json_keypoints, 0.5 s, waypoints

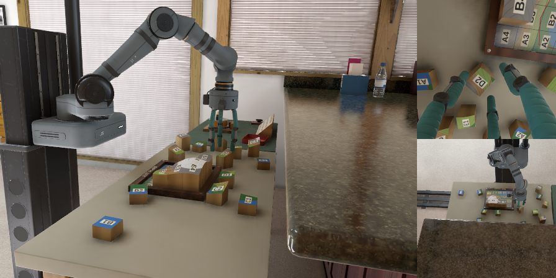R 538 126 79, 1 0 -100, -64 -77 0, 66. Base. Camera 726 -951 361, -21 95 -23, 97 22 4
{"arm": {"points": [537.7, 126.6, 199.3, 565.9, 159.3, 79.4, 510.8, 93.3, 79.3]}, "base": [0.0, 0.0, 0.000]}

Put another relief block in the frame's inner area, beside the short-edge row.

{"arm": {"points": [538.7, 126.0, 169.1, 553.5, 143.8, 49.2, 523.7, 108.7, 49.1]}}
